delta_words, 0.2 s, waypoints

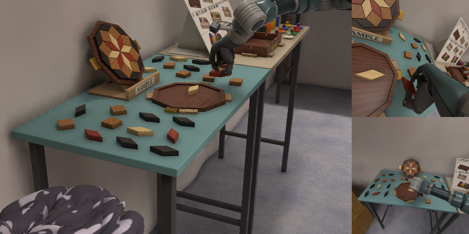R 142 433 1367, -1 100 -1, -47 0 88, 12, tips 18 27 107, 18 64 108, 6 45 64, -10 41 57, -22 41 52. Base. Camera 479, 0 39 92, 100 -1 0

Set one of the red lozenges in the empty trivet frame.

R left 30 down 1 near 38 ccw 7 close 12t500504497i501493497m500500499r500500500l500501499
